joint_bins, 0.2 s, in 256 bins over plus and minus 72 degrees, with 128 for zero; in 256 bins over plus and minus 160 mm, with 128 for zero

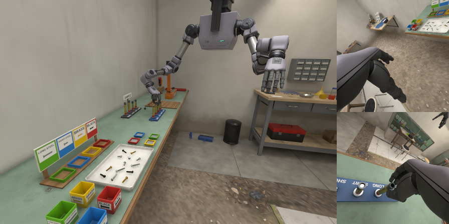R joints 7 25 78 62 -87 -94, 395 -358 119, 1 -1 -100, 6 100 -1, 24, tips 15 28 124, 22 66 125, 5 67 125, -11 40 66, -27 38 59. L joints 25 25 91 25 -79 1, 592 424 353, 0 0 -100, -100 0 0, 96, tips 15 12 123, 26 -105 124, 5 -106 125, -16 -106 122, -40 -102 103. Torso joints 717. Base. Camera 1463 430 464, -81 -50 -31, -53 85 2

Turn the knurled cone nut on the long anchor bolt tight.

142 120 111 111 105 90 61 128 128 128 128 128 128 128 128 128 128 128 128 128 128 128 128 128 128 128 128 128 255 128 128 128 128 128 128 128 128 128 128 128 128 128 128 128 128 128 128 128
